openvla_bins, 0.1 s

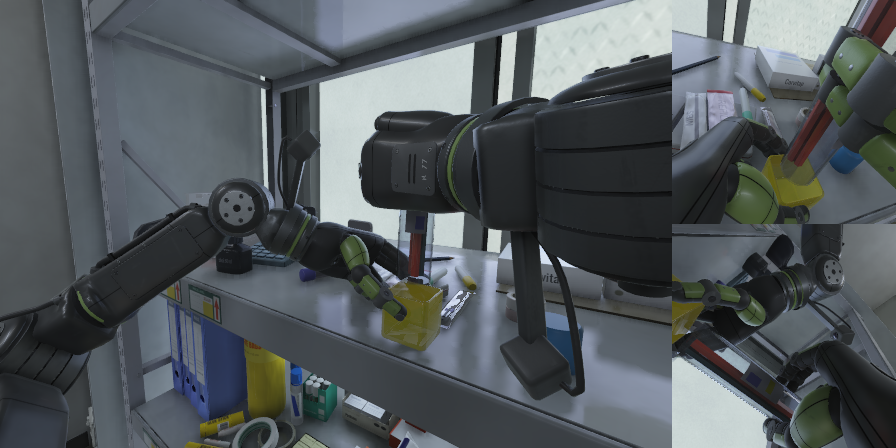R 89 -50 319, 39 -20 90, -92 -7 39, 32, tips 16 23 124, 24 69 125, 6 70 125, -10 43 56, -22 42 51. L 85 86 343, 63 65 -43, -62 8 -78, 49, tips 16 -12 124, 24 -76 126, 7 -76 125, -10 -43 56, -22 -42 51. Camera 1495, 0 -99 -14

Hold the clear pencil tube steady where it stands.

128 130 128 129 128 127 46 128 128 128 128 128 128 128 128 128 128 128 128 128 128 128 128 128 128 128 128 128 90 128 128 128 128 128 128 128 128 128 128 128 128 128 128 128
